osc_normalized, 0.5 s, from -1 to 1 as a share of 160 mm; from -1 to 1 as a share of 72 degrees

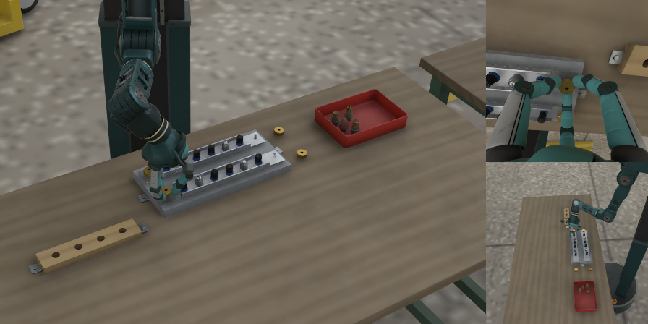R 409 46 45, 0 0 -100, 5 -100 0, 21, tips 0 -19 153, 16 10 153, -17 10 153. Base. Camera 1784 60 1229, -77 9 -63, 8 100 4

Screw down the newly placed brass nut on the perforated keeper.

[-0.005, -0.002, 0.002, -0.009, 0.004, -0.679, 0.94, 0.000, 0.050, -0.035, -0.079, -0.049, -0.049, 0.103, -0.061, -0.048, 0.000, 0.000, 0.000]
